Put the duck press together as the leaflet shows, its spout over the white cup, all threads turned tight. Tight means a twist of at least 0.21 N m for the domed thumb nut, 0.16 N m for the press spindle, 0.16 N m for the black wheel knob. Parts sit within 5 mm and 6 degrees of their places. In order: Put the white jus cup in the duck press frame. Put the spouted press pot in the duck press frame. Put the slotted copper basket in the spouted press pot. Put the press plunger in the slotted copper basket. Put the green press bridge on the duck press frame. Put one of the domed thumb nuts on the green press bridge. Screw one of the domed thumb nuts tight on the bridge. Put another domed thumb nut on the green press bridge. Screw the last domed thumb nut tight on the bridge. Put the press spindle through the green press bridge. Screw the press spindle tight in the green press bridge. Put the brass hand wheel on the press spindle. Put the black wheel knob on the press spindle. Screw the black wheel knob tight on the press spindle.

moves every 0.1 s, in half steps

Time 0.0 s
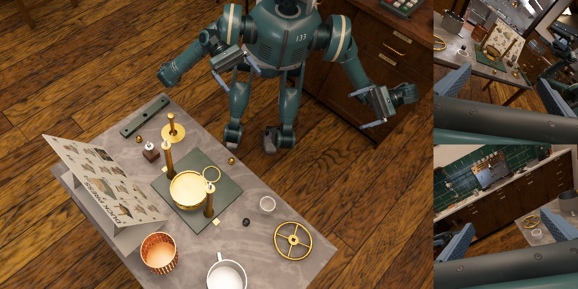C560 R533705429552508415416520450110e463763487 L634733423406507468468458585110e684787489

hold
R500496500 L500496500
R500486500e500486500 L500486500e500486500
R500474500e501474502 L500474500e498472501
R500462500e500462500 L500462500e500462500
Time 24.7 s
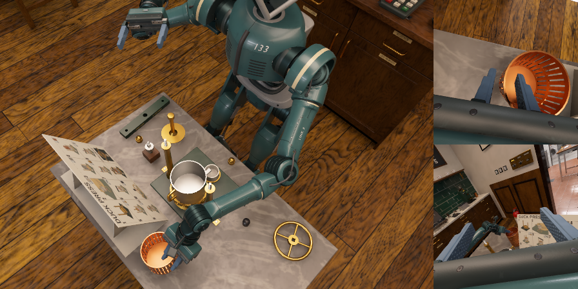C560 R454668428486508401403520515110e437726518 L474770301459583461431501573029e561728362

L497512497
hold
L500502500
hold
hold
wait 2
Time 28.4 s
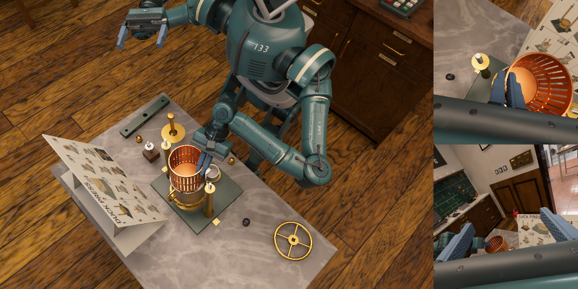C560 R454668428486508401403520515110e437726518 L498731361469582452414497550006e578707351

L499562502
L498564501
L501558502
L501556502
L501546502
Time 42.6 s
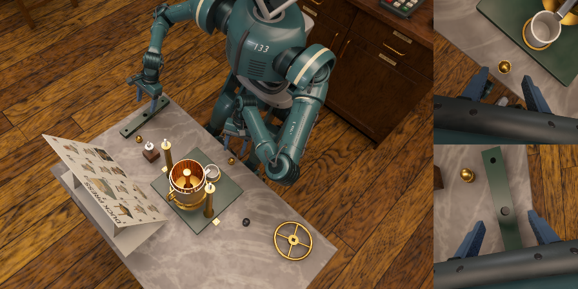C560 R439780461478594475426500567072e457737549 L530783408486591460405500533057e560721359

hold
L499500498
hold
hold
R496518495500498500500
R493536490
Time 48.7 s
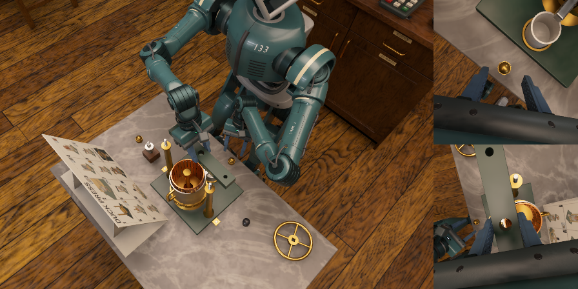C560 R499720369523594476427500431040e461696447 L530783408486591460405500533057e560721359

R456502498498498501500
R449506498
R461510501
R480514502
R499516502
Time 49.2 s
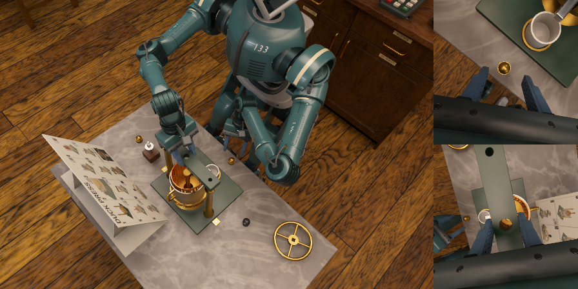C560 R489724368523594476428500431040e457699450 L530783408486591460405500533057e560721359

R502514501
R501518502
R499526502
R499526502
R499516502
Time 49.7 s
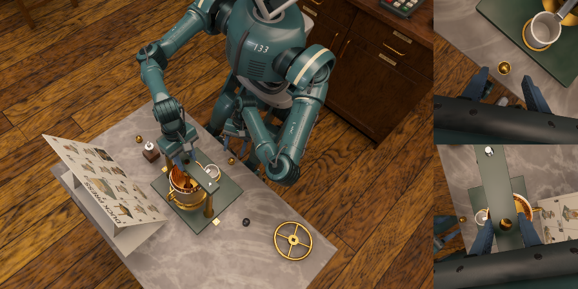C560 R489733368523594476428500431040e457703451 L530783408486591460405500533057e560721359

R501504504
hold
R501496502
hold
hold
R501490502
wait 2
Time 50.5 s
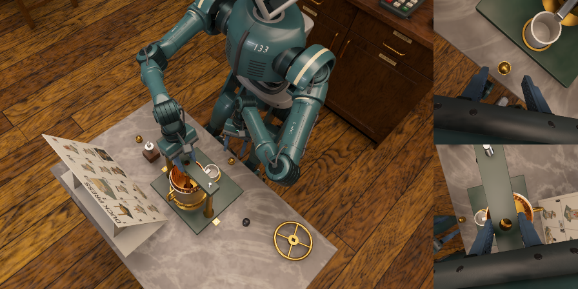C560 R489735368523594476428500431040e457704451 L530783408486591460405500533057e560721359

hold
R500500500500500500518
hold
hold
hold
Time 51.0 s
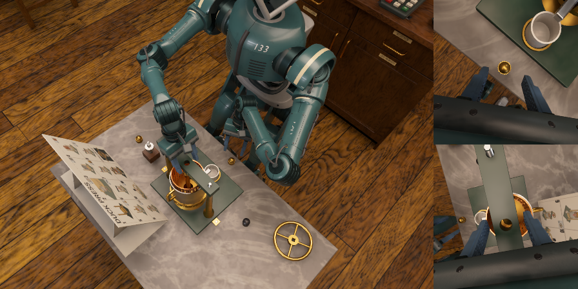C560 R489734368523594475428500431058e457704451 L530783408486591460405500533057e560721359

R499498502
R499482504
R496468507
R488466516500504500500
R473468530500510500497
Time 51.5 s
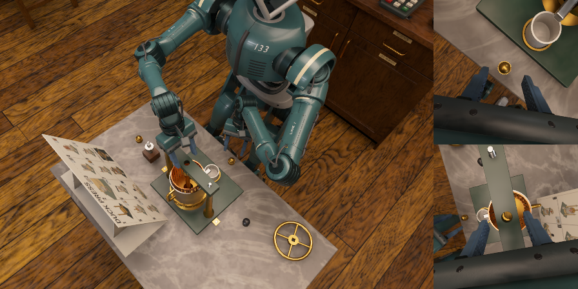C560 R487728371522594475426500432058e455701452 L530783408486591460405500533057e560721359

R456470550498518499500
R444474566498524499500
R438486574498530499500
R438500574496534499500
R441516571496534499500
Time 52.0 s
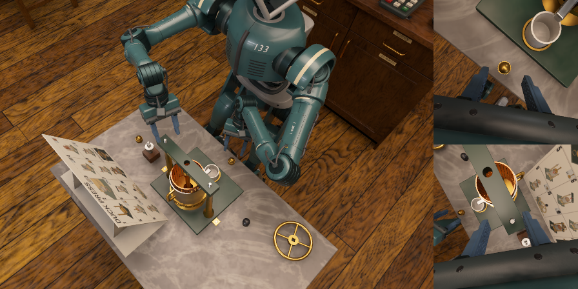C560 R471724390515593466411497454055e441704470 L530783408486591460405500533057e560721359

R443528564498534499500e467534576
R448540558498536499500
R453548553498536499500
R458552549496534499500
R461554546496534499500
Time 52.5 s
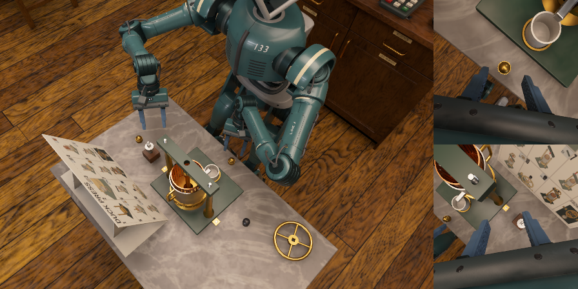C560 R459735404504591459401497483055e434713492 L530783408486591460405500533057e560721359

R463558544498534501500
R464562541498534501500 L499506498
R466564541496534499500 L500520494
R466568541496534499500 L499534490
R466572541496536499500 L497542488
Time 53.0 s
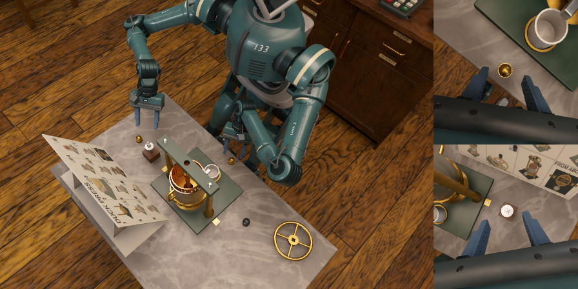C560 R449752416491590457401498516055e435721510 L530787407486591460405500533057e562722359

R466574543496536499500 L497542488
R465578543496534499500 L497538488
R465584543496532501500 L497530490500500500466
R464584541496528501500 L498518494
R467574536496522501500 L499510498
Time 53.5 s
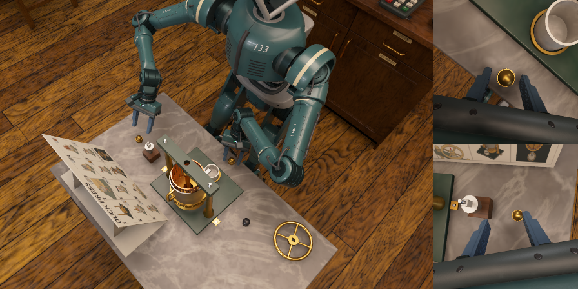C560 R439776429476588458412499548055e440728525 L529796404486591460405500533043e564725359

R473554529498516501500
R484534517500508500500
R491516507
R497504503500502500500
R500500500
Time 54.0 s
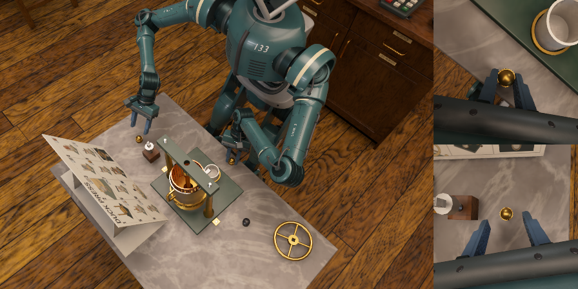C560 R436783432474588459415500553055e442730529 L529796404487591460405500533026e564725359

L498500499500500500495
hold
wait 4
R499502498
hold
R500500500
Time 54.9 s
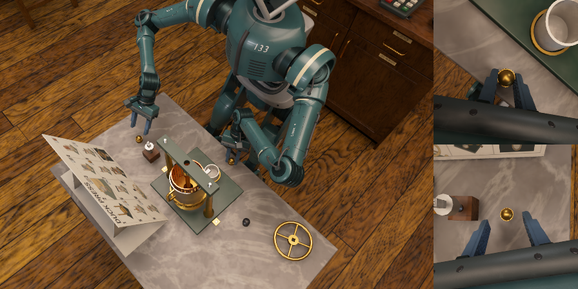C560 R436783432474588459415500553055e442730529 L529796404487591460405500533026e564725359

hold
hold
L498488499e495490497
L493472496500502500500e494480493
L478450488500506500500e494464487
L464432477500508500500e495448483
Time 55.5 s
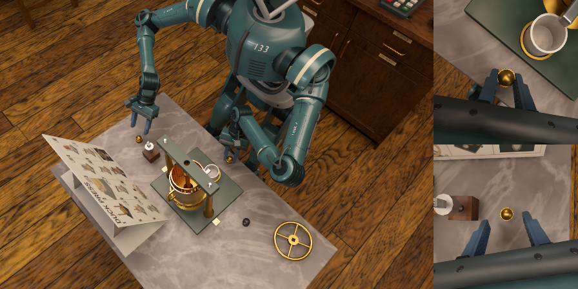C560 R436783432474588459415500553055e442730529 L526788402485591461406500535026e563720358

L454420469500510500500e498436480
L451416466500514500500e505432480
L452414462500516500500e512430482
L457414458500516500500e520430484
L464414454500516500500
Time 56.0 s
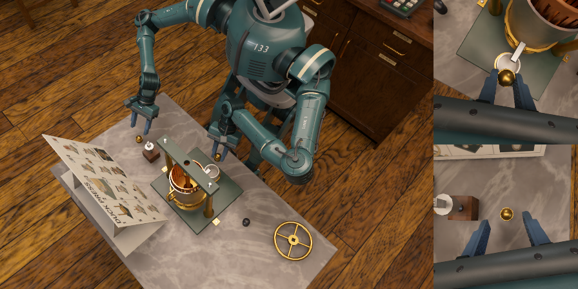C560 R436783432474588459415500553055e442730529 L513765391481591463412500548026e565701352

L470412452498516501500
L479410450498518501500
L489410447500518500500
L497412445500516500500e565450496
L501412444500516500500e565456500
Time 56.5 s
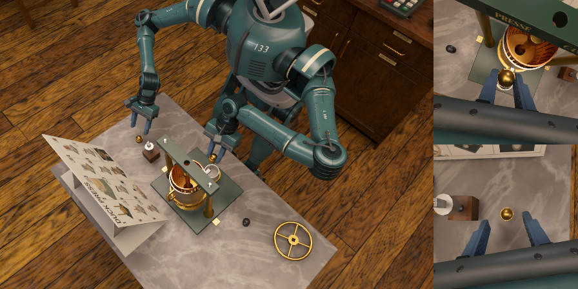C560 R436783432474588459415500553055e442730529 L509743379475591467420500560026e580686349

L501416439498516499500e561468501
L502420435498516501500e556472507
L502428427500512500500e550482507
L503438422500510500500
L504456432500508500500
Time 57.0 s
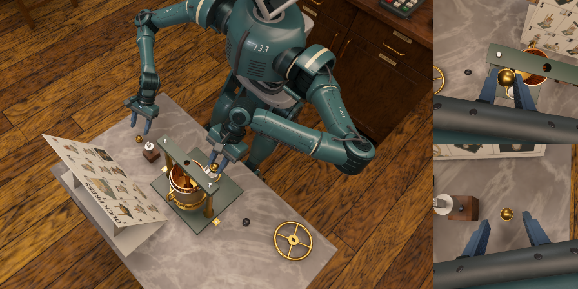C560 R436783432474588459415500553055e441730529 L509721358471591471429500571026e595680351

L503472451498506501500
L501484473
hold
hold
hold
hold
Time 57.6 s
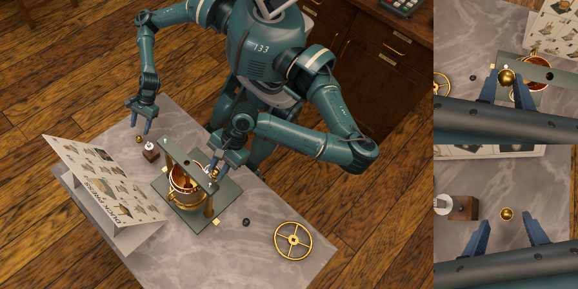C560 R436783432474588459415500553055e441730529 L509718353470591471431500572026e598680351

L491510492
L483520484
L484524486501500498500
L489520491
L495518495
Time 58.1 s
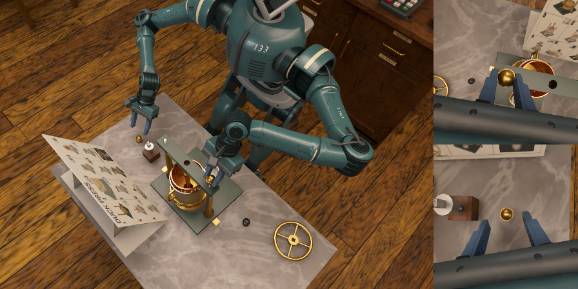C560 R436783432474588459415500553055e441730529 L506723350471591471431501572026e595681350

L499516496
L499516498
L500516500
L500516500
L500514500
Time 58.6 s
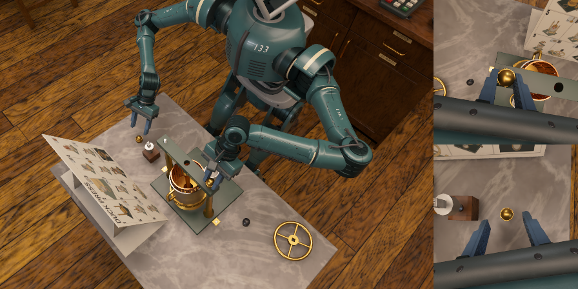C560 R436783432474588459415500553055e441730529 L506728350471591471431501572026e595683350

L500510500
hold
hold
L500500500500500500518
hold
hold
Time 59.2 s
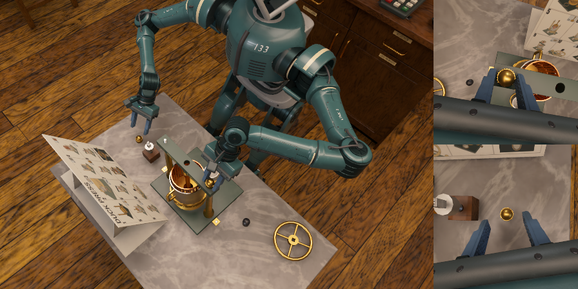C560 R436783432474588459415500553055e441730529 L506728350471591471431501572037e595684350

hold
L500500500501496498500
L502500499515478487500
L502500499531458477500e448480498
L501500502542442473500
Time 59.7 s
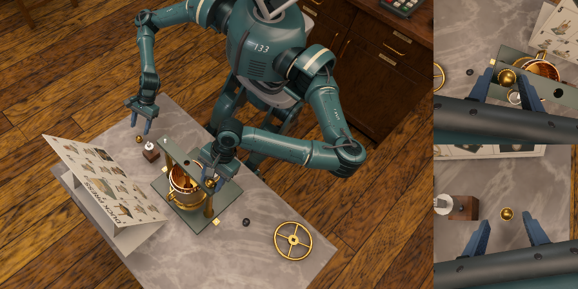C560 R436783432474588459415500553055e441730529 L506729350484596479420500560044e589682350

L499500502545430477500
R500500500 L501500502532420487500
L501500502517412495500
L501500502506410500500
L500500500500410500500
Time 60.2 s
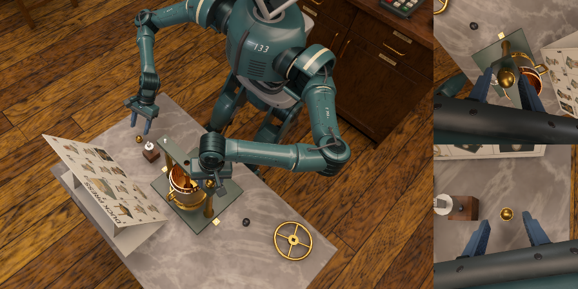C560 R436783432474588459415500553055e442730529 L506728350501600500401501486044e580681350

L500500500500408500500e502490501
L500500500500410500500
L500500500500418500500
L500500500500430500500
L500500500500460500500
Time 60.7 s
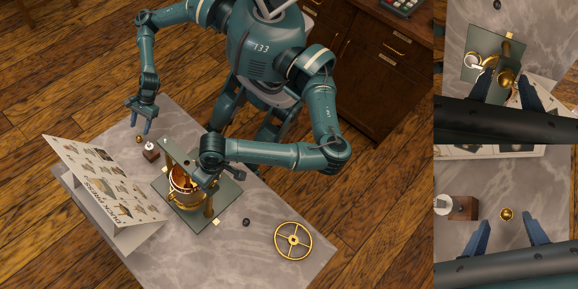C560 R436783432474588459415500553055e442730529 L506728350501600500441501419044e581680350

hold
hold
L498498499500512500480
L498498499500524500500
L498498501500538500500
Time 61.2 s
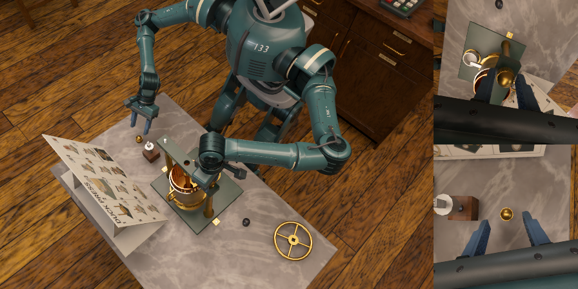C560 R436783432474588459415500553055e442730529 L506728350501600500438501421030e580680350

L500500500500552500500
L499500498500574500500
L499500498500592500500
L499500498500600500497e500500500
L499500496500604500500
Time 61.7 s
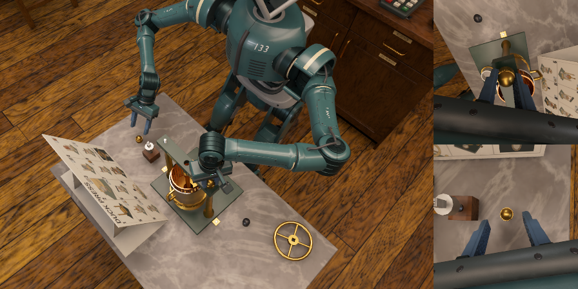C560 R436783432474588459415500553055e442730529 L506728350501600501401501484026e580681350

L499500496500604500500
L499500496500606500500
L497500497501606502500
L497500497501604502500
L497500497499604502500e500500500
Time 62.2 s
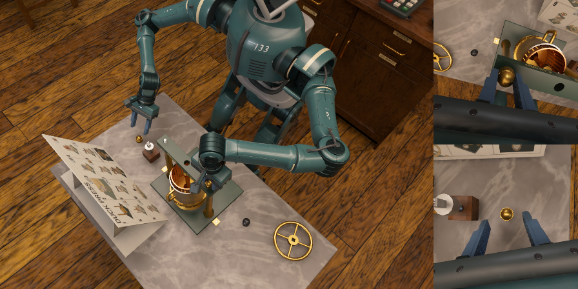C560 R436783432474588459415500553055e442730529 L506728350501600501432500574026e580683350

L497500497499604502500
L495500497501604502500
L496500499500604500500
L496500499501604502500
L496500499501606502500
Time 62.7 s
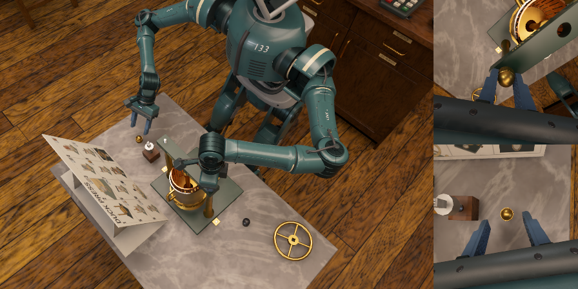C560 R436783432474588459415500553055e441730529 L506728350502600501525499597026e580684350

L496500499501604502500e500500500
L496500501501604502500
L496500501501606502500
L496500501501606502500
L496500501500606500500
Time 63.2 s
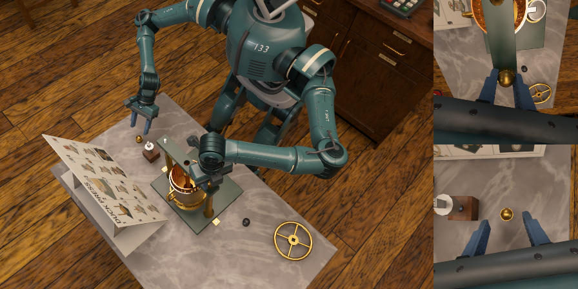C560 R436783432474588459415500553055e442730529 L506728350501600500595499532026e580685350

L496500501500606500500
L499500502502604501500e500498500
L499500502502604501500
L499500502500604500500
L499500502500600500500
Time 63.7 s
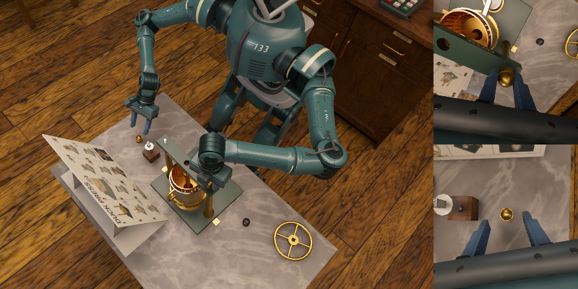C560 R436783432474588459415500553055e442730529 L506728350501600500578499438026e579685350

L501500502500570500500
L501500502500538500500
L500500500500522500500
L500500500500520500500
L500500500500520500500
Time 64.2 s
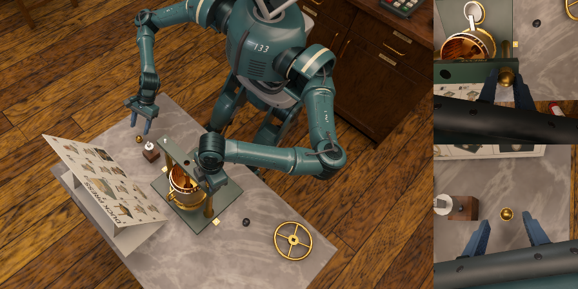C560 R436783432474588459415500553055e442730529 L506728350501600500548500412026e579686349

L500500500500518500500
L500500500500512500500
hold
hold
L500500500500476500512
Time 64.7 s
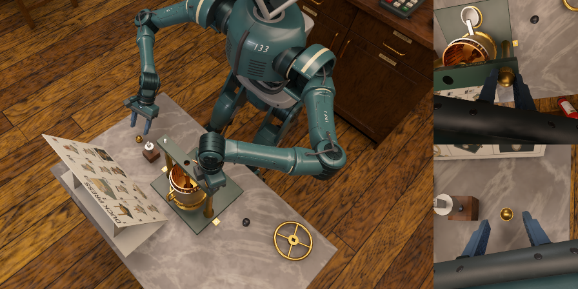C560 R436783432474588459415500553055e442730529 L506728350501600500538500407026e579686349

L500500500500448500500
L500500500500422500500
L500500500500402500500e504490501
L500500500500394500500
L500500500500392500500
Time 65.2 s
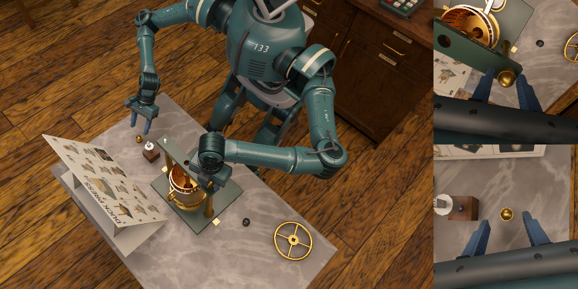C560 R436783432474588459415500553055e442730529 L506728350501600500591499459038e579685350

L500500500500392500500
L500500500500392500500
L500500500500392500500
L500500500500392500500
L500500500500390500500e504492501
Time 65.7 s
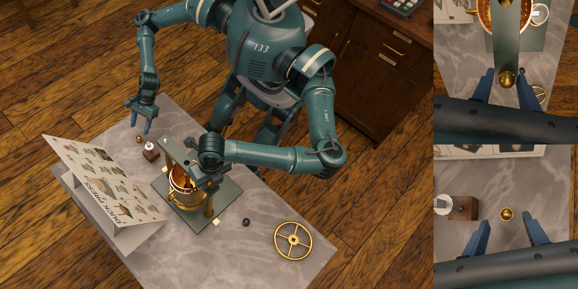C560 R436783432474588459415500553055e442730529 L506728350501600500581499558038e579685350

L500500500500392500500
L502500499500390500500
L500500500500390500500
L500500500498392501500
L500500500498392501500e502488501
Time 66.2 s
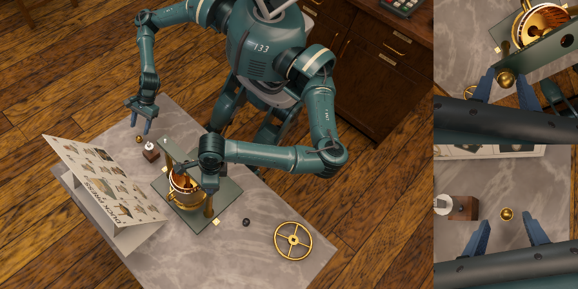C560 R436783432474588459415500553055e442730529 L506728350501600500491500600038e580684350

L500500500500390500500
L500500500500392500500
L500500500500392500500
L500500500500390500500
L500500500500392500500
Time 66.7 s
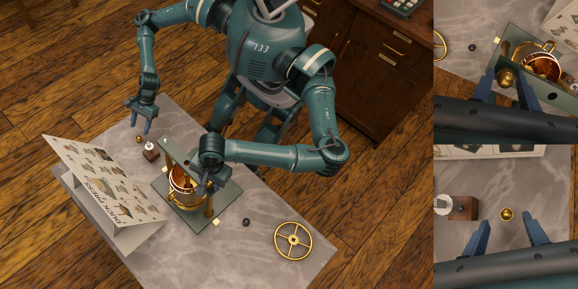C560 R436783432474588459415500553055e442730529 L506729350501600500409501542038e580682350

L500500500500392500500
L500500500500390500500e502490501
L500500500500390500500
L501500502500392500500
L501500502500398500500
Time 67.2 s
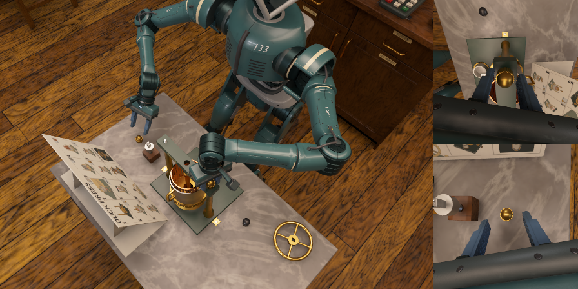C560 R436783432474588459415500553055e442730529 L506729350501600500417501444038e580680350

L500500500500418500500
L500500500500450500486
L500500500500496500500
L500500500500540500500
L499500498500574500500
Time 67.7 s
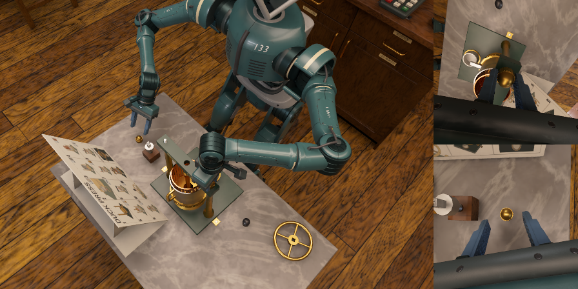C560 R436783432474588459415500553055e442730529 L506729350501600500440500420028e581680350

L499500498500596500500e500500500
L499500498500606500495
L499500498500608500500
L498500499500608500500
L498500499500606500500
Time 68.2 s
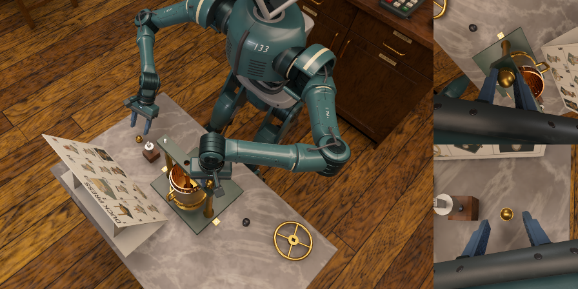C560 R436783432474588459415500553055e442730529 L506729350501600501401501510027e580682350

L498500499500608500500
L498500499500608500500e500500500
L498500499499608502500
L498500499499608502500
L498500499500608500500
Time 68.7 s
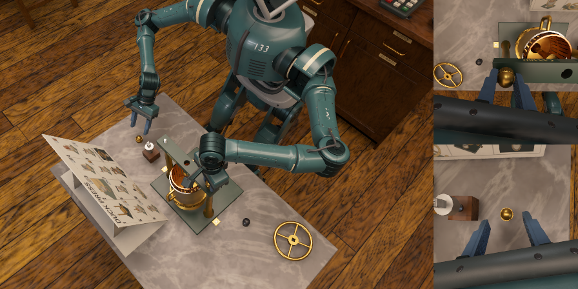C560 R436783432474588459415500553055e442730529 L506729350501600500457500591027e580683350

L498500499500608500500
L498500499501608502500
L498500499501610502500
L498500499500608500500e498498501
L498500501500608500500
